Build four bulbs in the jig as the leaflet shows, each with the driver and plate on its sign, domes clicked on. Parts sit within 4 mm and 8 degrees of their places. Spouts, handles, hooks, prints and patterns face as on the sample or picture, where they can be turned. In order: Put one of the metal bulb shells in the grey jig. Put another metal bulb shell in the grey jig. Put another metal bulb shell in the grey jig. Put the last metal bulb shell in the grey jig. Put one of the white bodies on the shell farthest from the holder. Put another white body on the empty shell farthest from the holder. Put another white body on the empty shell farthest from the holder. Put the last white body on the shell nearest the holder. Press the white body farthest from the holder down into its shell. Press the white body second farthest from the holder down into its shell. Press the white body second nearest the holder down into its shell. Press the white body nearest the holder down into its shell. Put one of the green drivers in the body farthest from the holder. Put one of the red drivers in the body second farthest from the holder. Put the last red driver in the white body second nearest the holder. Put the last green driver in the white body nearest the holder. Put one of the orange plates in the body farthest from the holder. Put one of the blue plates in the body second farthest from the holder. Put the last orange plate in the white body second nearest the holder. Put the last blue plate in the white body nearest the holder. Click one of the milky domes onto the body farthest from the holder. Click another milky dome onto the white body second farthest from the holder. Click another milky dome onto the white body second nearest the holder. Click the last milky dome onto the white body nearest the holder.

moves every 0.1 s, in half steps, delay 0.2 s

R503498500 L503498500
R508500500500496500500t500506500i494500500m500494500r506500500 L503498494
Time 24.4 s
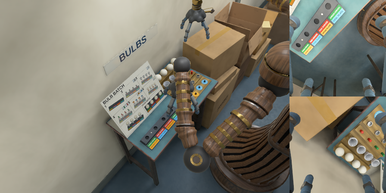C551 R565731574500600500433500426196t500390679i609500679m500609679r391500679e668672590 L525741428500600500567500574195t500610679i610500679m500390679r390500679e532713332

R518502501500490500500t500512500i489500500m500489500r511500500 L502498489
R530504500500484500500t500511500i489500500m500489500r511500500 L502498480
R541506500500480500500t500509500i489500500m500489500r511500500 L502498472
R554510501500478500500t500506500i489500500m500489500r511500500 L502498460
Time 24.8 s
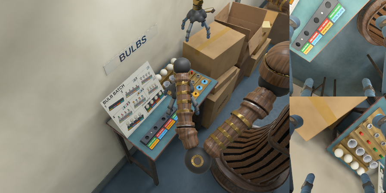C551 R567731574500600500437500422182t500399679i601500679m500601679r399500679e669672590 L525741426500600500567500574195t500610679i610500679m500390679r390500679e532713331

R565514501500476500500t500505500i489500500m500489500r511500500 L501498452
R572518502500474500500t500505500i489500500m500489500r511500500e563510509 L501498443
R574520503500474500500t500507500i489500500m500489500r511500500 L499498436
R572522502499472499500t500508500i489500500m500489500r511500500 L498498429
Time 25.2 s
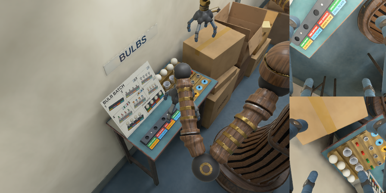C551 R579734574500600501452500412161t500408679i588500679m500588679r412500679e680675592 L524741416500600500567500574195t500610679i610500679m500390679r390500679e539713324

R567526502499472499500t500508500i489500500m500489500r511500500 L498498424
R561528502500472500500t500508500i489500500m500489500r511500500 L499498422
R558530502500472500500t500509500i489500500m500489500r511500500 L498498424
R554530501499474499500t500509500i488500500m500488500r512500500e547512497 L498498429
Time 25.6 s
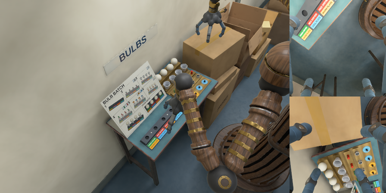C551 R594740574500600500472500404138t500417679i575500679m500575679r425500679e695678593 L524741400500600501567499574195t500610679i610500679m500390679r390500679e552714312

R547532500499474499500t500509500i488500500m500488500r512500500 L499498436
R541534500500476500500t500509500i488500500m500488500r512500500 L500498445
R537536502500478500500t500511500i487500500m500487500r513500500 L499500455
R531532502500480500500t500512500i487500500m500487500r513500500 L499500463
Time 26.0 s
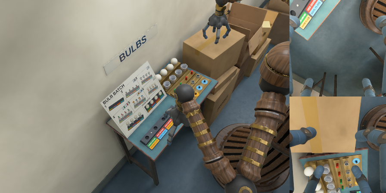C551 R604746575500600500490500400116t500427679i563500679m500563679r437500679e707682593 L523741387500600501567499574195t500610679i610500679m500390679r390500679e566714302

R524528501500484500500t500512500i487500500m500487500r513500500 L500498470
R517518499500490500500t500513500i487500500m500487500r513500500 L502498483
Rt500513499i487500499m500487499r513500499 L503498494
Rt500513499i488500499m500488499r512500499
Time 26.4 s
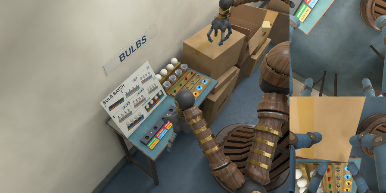C551 R611754575500600500507500400083t500443679i546500679m500546679r454500679e714686591 L522741378500600500567500574195t500610679i610500679m500390679r390500679e574714298

Rt500513500i494500500m500494500r506500500
Rt500512500i496500500m500496500r504500500
Rt500505500i499500500m500499500r501500500
Rt500505498i488500496m500488496r512500496
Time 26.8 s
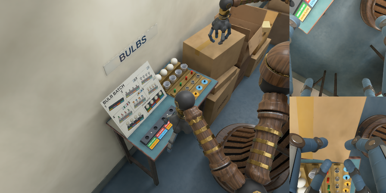C551 R611754575500600500507500400057t500457679i534500679m500534679r466500679e715686591 L522741377500600500567500574195t500610679i610500679m500390679r390500679e574713298

R504498498t500502500i499500500m500499500r501500500 L504498498
Rt500504499i495500498m500495498r505500498
Rt500511496i487500494m500487494r513500494
R503498500t500500501i502500501m500502501r498500501
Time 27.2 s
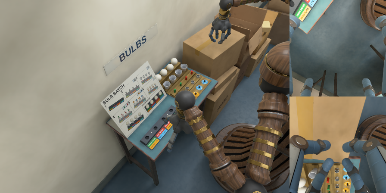C551 R612754575500600500507500400043t500466678i528500678m500528677r472500677e715686591 L523741377500600500567500574195t500610679i610500679m500390679r390500679e574713298

Rt500503499i497500499m500497499r503500499 L503498500
Rt500496503i511500504m500511504r489500504 B500501500
B500507500
L501498499 B500518500
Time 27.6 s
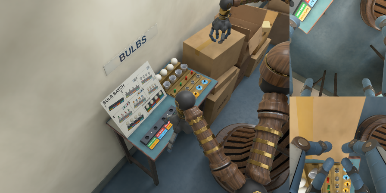C551 R612754575500600500507500400035t500470677i525500676m500525676r475500676e715686591 L523741377500600500567500574195t500610679i610500679m500390679r390500679e574713298

B500530500
B500541501
B500549501
B500555501
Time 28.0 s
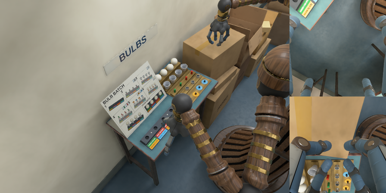C551 R606754569499600500507500400045t500468679i532500678m500532678r468500678e710686586 L517740371500600499567500574195t500610679i610500679m500390679r390500679e569713292

B500557501
B500558501
B500555500
B500551500
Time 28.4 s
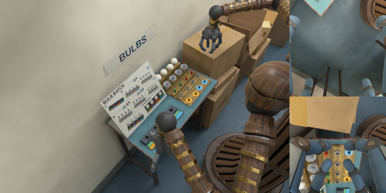C551 R588754549500600500508500400045t500468679i532500678m500532678r468500678e694686569 L500741351500600500567500574195t500610679i610500679m500390679r390500679e554713274

B500544501
B500536501
B500525500
B500513500
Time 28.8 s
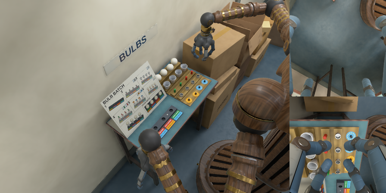C551 R573754533500600500508500400045t500468679i532500678m500532678r468500678e678686552 L485741335501600500567499574195t500610679i610500679m500390679r390500679e539713257

hold
hold
hold
R500498497
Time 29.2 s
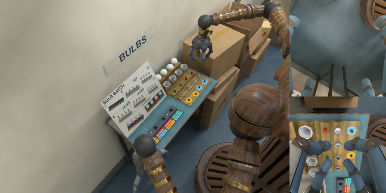C551 R570754530500600500508500400045t500468679i532500678m500532678r468500678e674686546 L482741331500600500567500574195t500610679i610500679m500390679r390500679e534713252

hold
hold
hold
hold
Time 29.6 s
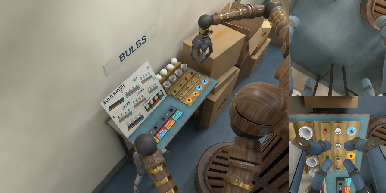C551 R570754530500600500508500400045t500468679i532500678m500532678r468500678e674686547 L482741331500600500567500574195t500610679i610500679m500390679r390500679e534713252

hold
R503510500
R503522500
R503536500
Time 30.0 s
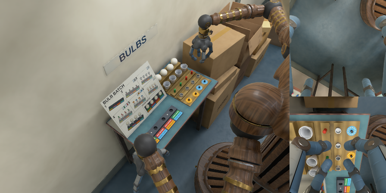C551 R570754530500600500508500400045t500468679i532500678m500532678r468500678e673686546 L482741331500600500567500574195t500610679i610500679m500390679r390500679e534713252

R504550501
R504566501
R504578501
R504584501e495540490
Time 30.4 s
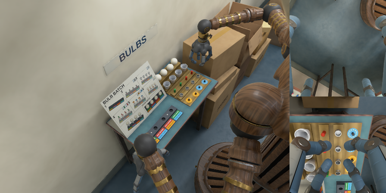C551 R571764530500600500508500400045t500468679i532500678m500532678r468500678e674691546 L482741331500600500567500574195t500610679i610500679m500390679r390500679e534713252

R503584500e495538490
R503576500e495536490
R503564500
R503548500
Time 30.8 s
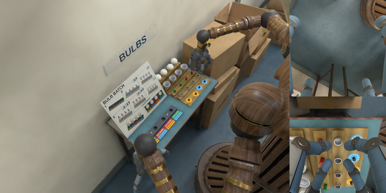C551 R571783530500600500508500400045t500468679i532500678m500532678r468500678e674700543 L482741331500600500567500574195t500610679i610500679m500390679r390500679e534713252

R501534499
R503516500
hold
hold
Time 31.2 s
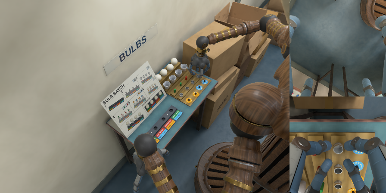C551 R571793530500600500508500400045t500468679i532500678m500532678r468500678e673706542 L482741331500600500567500574195t500610679i610500679m500390679r390500679e534713252

R501498499
hold
hold
R500500500
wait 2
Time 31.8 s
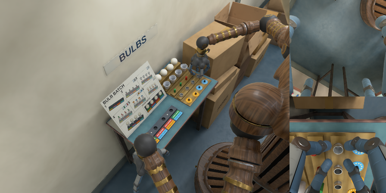C551 R571793530500600500508500400045t500468679i532500678m500532678r468500678e674706542 L482741331500600500567500574195t500610679i610500679m500390679r390500679e534713252

hold
R501512499t500506500i496500501m500496501r504500501
R501524499
R501526499t500506500i495500500m500495500r505500500
R504520498t500506500i494500500m500494500r506500500
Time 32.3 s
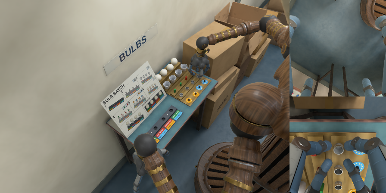C551 R570794530500600500508500400043t500469679i532500679m500532679r468500679e673707541 L482741331500600500567500574195t500610679i610500679m500390679r390500679e534713252

R504514498t500506500i494500500m500494500r506500500
R503506500t500506500i494500500m500494500r506500500
Rt500506499i494500499m500494499r506500499
Rt500506499i494500499m500494499r506500499
